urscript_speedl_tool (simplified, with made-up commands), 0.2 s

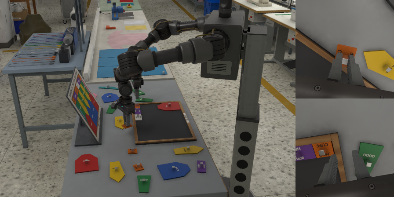R -87 891 1958, 0 100 0, -17 0 98, 31. L -130 887 1594, 0 100 0, -55 0 84, 12. Base. Camera 955, -1 42 91, 100 2 0

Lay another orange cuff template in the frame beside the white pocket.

right: speedl(in_tool([-0.047, 0.223, 0.001, 0.01, -0.01, -0.36]), a=5)
right: rq_move(184)
left: speedl(in_tool([-0.149, 0.054, -0.002, -0.02, 0.00, -1.42]), a=5)
left: rq_move(255)
set_base([0.000, 0.000, 0.00])
